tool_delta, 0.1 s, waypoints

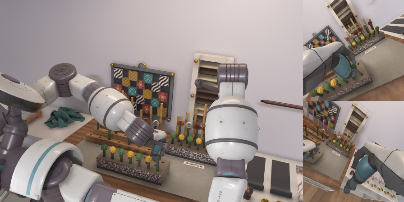R 273 490 995, 0 100 0, 36 0 93, 119, tips 21 -14 152, 30 130 154, 6 130 155. L 65 714 1142, 9 97 23, -36 24 -90, 18, tips 21 -40 153, 31 -79 153, 5 -77 150. Base. Camera 860, 2 38 93, 100 -5 0

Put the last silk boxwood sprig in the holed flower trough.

R500500500 L503506522500498501486t500493498i499503499m500503499 B500500500
